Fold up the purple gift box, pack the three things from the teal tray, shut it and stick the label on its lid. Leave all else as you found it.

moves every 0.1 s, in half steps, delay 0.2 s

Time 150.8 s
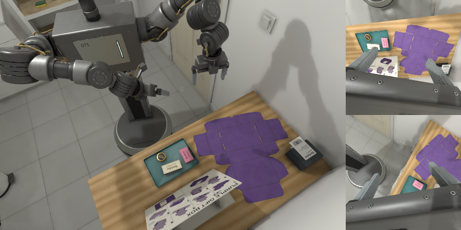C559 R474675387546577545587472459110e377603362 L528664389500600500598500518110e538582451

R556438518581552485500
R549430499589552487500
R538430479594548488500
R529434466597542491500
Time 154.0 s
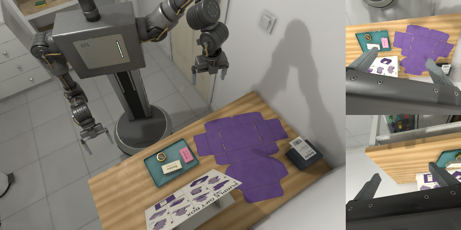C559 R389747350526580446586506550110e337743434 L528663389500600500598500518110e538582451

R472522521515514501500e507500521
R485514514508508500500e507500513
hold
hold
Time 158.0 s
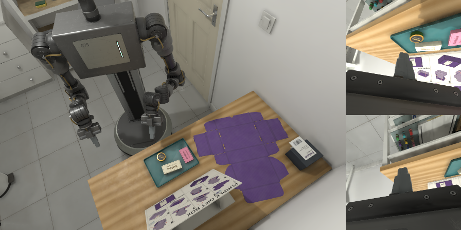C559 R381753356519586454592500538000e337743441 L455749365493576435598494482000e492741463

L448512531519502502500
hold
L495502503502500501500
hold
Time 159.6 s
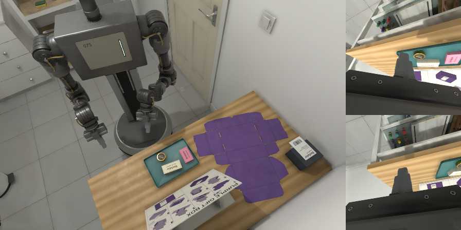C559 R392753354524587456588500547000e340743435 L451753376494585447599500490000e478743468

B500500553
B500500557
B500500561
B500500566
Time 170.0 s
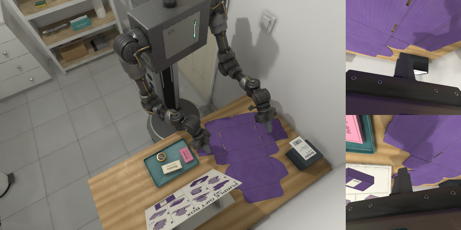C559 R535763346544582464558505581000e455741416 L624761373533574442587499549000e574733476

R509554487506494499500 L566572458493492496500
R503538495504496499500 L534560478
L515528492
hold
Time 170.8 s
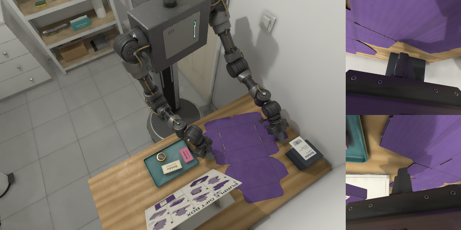C559 R538773342547583470554500584000e463740416 L641772362539570440584500555000e583723463

R499524513 L499522513
R498510519 L496510519
R493500524 L492502527502500500500
R489500529502502501500 L488500534505498503500
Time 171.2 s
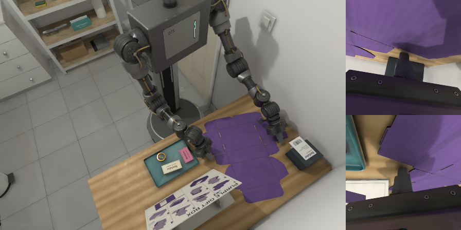C559 R538776343547583470554500584000e462740416 L641776363539570440584500555000e583723463

R483500533503502503500 L483500541507498504500
R482502535503502503500 L480502552508496506500
R483502533503502503500 L479504558510498506500
R487502530503504505500 L478504563512496507500
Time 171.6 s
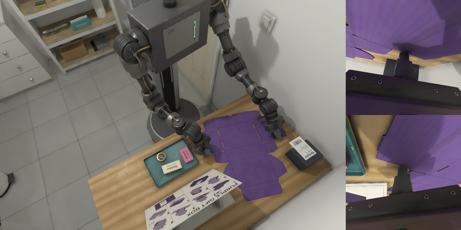C559 R536776348546584470555500584000e459741420 L638776370539572443583500556000e581727469

R491502525503504505500 L481504566513496509500
R496502519503504505500 L483504566513496509500e490520545
R503502512 L487504567512498507500
R508502506503502503500 L489504566512498507500
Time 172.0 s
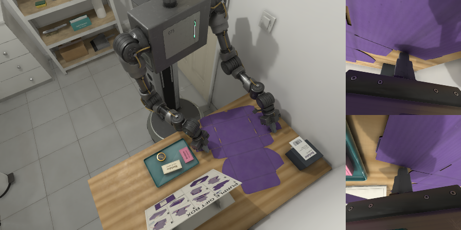C559 R534776354543585470557500582000e454742422 L635776382536578449582500558000e578732478

R515502501503502503500 L493504563510496508500
R518500498503502505500 L493506557510496508500
R521500495503502503500 L494504553508498508500
R525500492503502503500 L496504550508498508500
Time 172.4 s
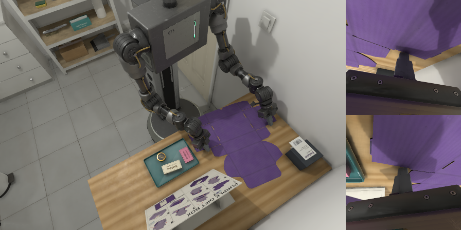C559 R535777355540587471558500581000e454742420 L633776394534582454580500559000e576735485

R523500492 L496504544508498506500
R521500493500502502500 L498504535507498504500
L499502521
R505498497 L500498508
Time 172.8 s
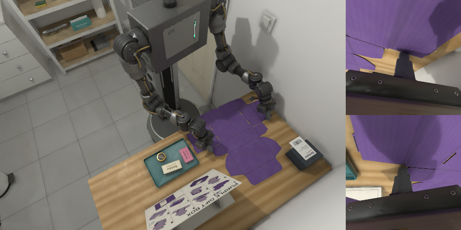C559 R539777353538588472559500581000e457741416 L632776403531586459580500561000e572737489

R503488495 L501486498
R503476495 L502474493
R503478497 L502476493
hold
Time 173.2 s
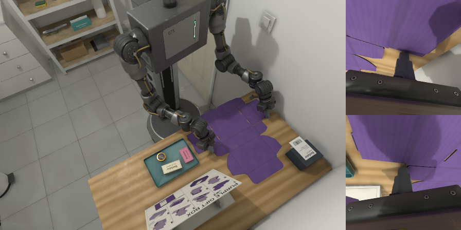C559 R541775353538588472559500580000e458740414 L632775405530587460579500561000e571738489

R500498500
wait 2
R500496500 L500496500
R500486500e502486501 L500488500e500486502
R500472500e502472501 L500472500e500472502
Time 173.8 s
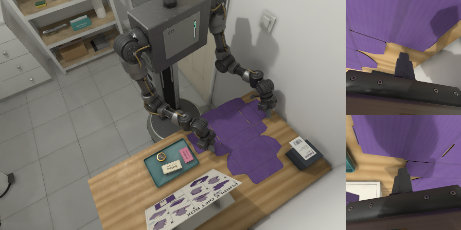C559 R541773352538588472559500580000e459740414 L632773404530587460579500561000e571737488

R500458500e500458500 L500458500e500458502
R498448500e502454500 L499446502e498454499
R498442500e502452500 L500442500e497452497
R500446500e502452500 L500446500e500452498
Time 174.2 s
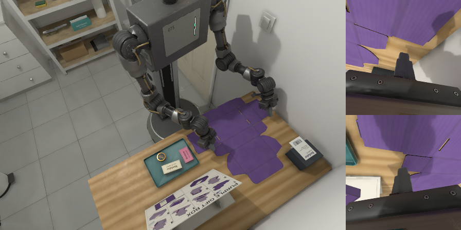C559 R541767353538588472559500580000e460736414 L632767404530587460579500561000e571733488

R500452500e500452498 L500452500e500452500
R500454500e500452500 L500454500e500452502
R500450500e500452500 L500452500e500452500
R500452500e502452500 L500452500e500452500
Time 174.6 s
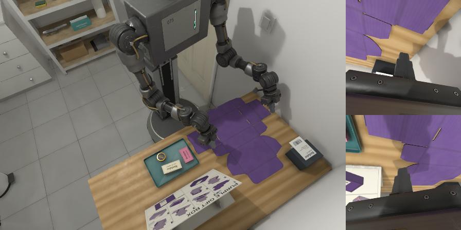C559 R541757352538588472559500580000e460727414 L632757404530587460579500561000e571724487

R500454500e500454500 L500454500e500454502
R498456500e500454500 L500456500e500454502
R500454500e500452500 L500454500e500454500
R500454500e500452500 L500454500e498452500
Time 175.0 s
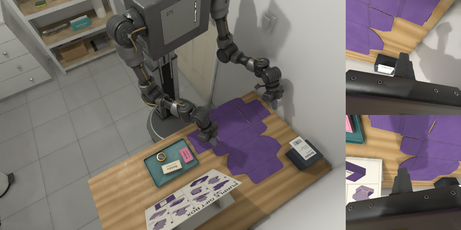C559 R541748352538588472559500580000e460718414 L632748404530587460579500561000e571715487

R500458500e500452500 L498456500e500452502
R500468500e496454501 L500466500e504454507
R498482500e496470499 L500482502e503470505
Le501488504
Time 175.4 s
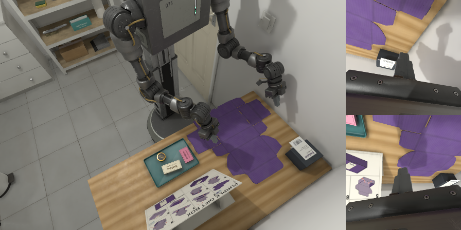C559 R541740352538588472559500580000e460709414 L632739404530587460579500561000e571706487

hold
L500498498
hold
hold
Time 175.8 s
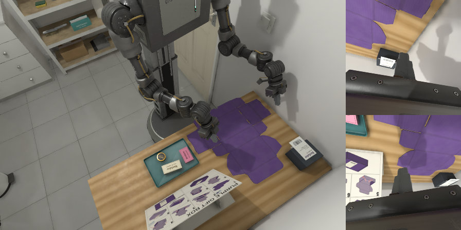C559 R541738352538588472559500580000e459705414 L632738405530587460579500561000e571702488

R502512501494514508500
R502530501488526517500
R494546499483534525500
R491548498483536525500
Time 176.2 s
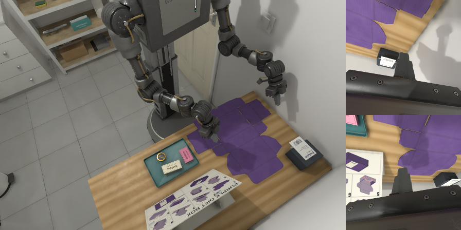C559 R541739353534589468563504577000e458705412 L632738404530587460579500561000e571702488

R490546500483534523500
R492566500479536499500
R491598496473538465500
R492612492490528457500e480518527
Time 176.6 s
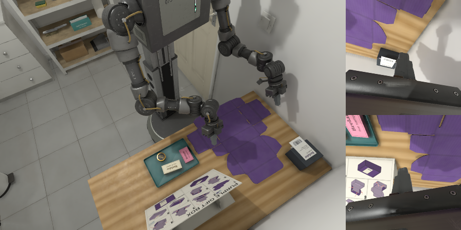C559 R540748352511587453577522559000e457698389 L632738404530587460579500561000e571702488

R496606491521512475500e485522543
R502592491546500493500e510516543
R502572501541496500500e522510532
R506548509524498498500
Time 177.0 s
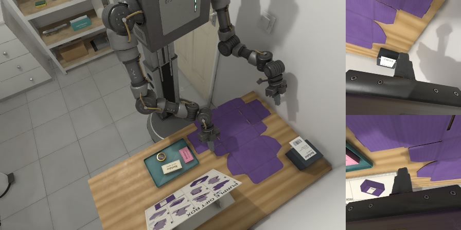C559 R539768350519584450589507545000e456699391 L632738404530587460579500561000e571702488

R513522513508498498500
R520506516
R524498515 L498510499502502500500
R521500511 L501528494504502499500
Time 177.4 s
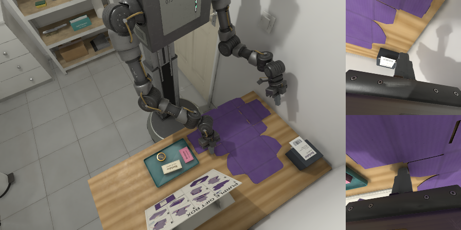C559 R541777351520591463588500547000e460700395 L632738404530587460579500561000e571702488

R516500506 L502540489506504499500
R509498504 L501542487505504497500
R498488500 L502540489503504497500
R494474499501498498524 L500540490504506499500
